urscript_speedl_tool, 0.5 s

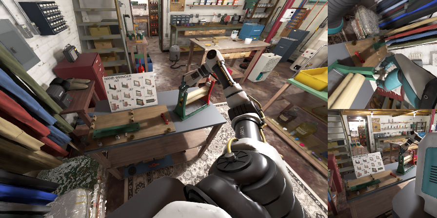R 138 410 591, -29 87 41, -82 0 -57, 30, tips 15 24 124, 24 69 125, 6 69 125, -10 43 56, -22 42 51. Base. Head -35 43. Camera 674, 1 71 70, 100 -1 0

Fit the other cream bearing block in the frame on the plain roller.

speedl(in_tool([0.039, 0.001, 0.069, 0.00, 0.00, 0.00]), a=5)
rq_move(214)
set_thumb([0.000, 0.000, 0.000])
set_index([0.000, 0.000, 0.000])
set_middle([0.000, 0.000, 0.000])
set_ring([0.000, 0.000, 0.000])
set_little([0.000, 0.000, 0.000])
set_base([0.000, 0.000, 0.000])
set_head([0.00, 0.00])
